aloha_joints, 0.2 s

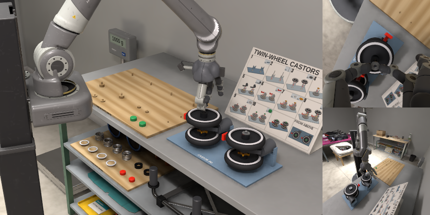R joints -2 27 -16 109 -2 52 -85, 564 -95 166, 1 2 -100, 64 77 2, 17, tips 0 -24 157, 30 111 167, 0 16 160, -30 111 167. Torso joints 776. Base. Camera -78 -1481 907, 29 85 -44, 95 -32 0
[-0.036, 0.464, -0.281, 1.908, -0.038, 0.914, -1.480, 0.11, 0.000, -0.024, 0.157, 0.030, 0.111, 0.167, 0.000, 0.016, 0.160, -0.030, 0.111, 0.167, 0.776, 0.000, 0.000, 0.000]

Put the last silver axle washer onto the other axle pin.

[-0.033, 0.479, -0.275, 1.918, -0.024, 0.885, -1.474, 0.09, 0.000, -0.023, 0.157, 0.030, 0.110, 0.168, 0.000, 0.014, 0.159, -0.030, 0.111, 0.167, 0.776, 0.000, 0.000, 0.000]
